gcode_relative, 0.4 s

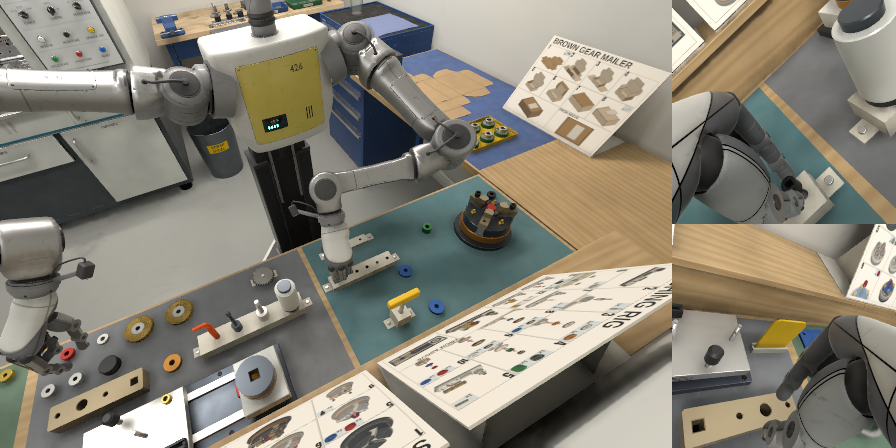R 474 -614 169, 0 1 -100, 71 -70 0, 10, tips 16 33 135, 17 71 136, 7 47 81, -11 43 71. L 503 -76 49, 0 0 -100, -97 26 0, 2, tips 16 -37 134, 17 -64 135, 7 -47 74, -11 -44 65. Camera 897 -240 732, -60 27 -75, 47 88 -6

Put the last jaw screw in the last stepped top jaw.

T1 G91 G1 X0.0 Y0.0 Z0.0 A0.0 B0.0 C0.0 S10.6
T2 G91 G1 X1.4 Y7.7 Z32.8 A0.0 B0.0 C2.0 S0.0
T2 M100 (thumb) 0.0 -0.1 0.0
T2 M100 (middle) 0.1 -0.1 -2.8
T2 M100 (ring) 0.0 -1.4 -3.9
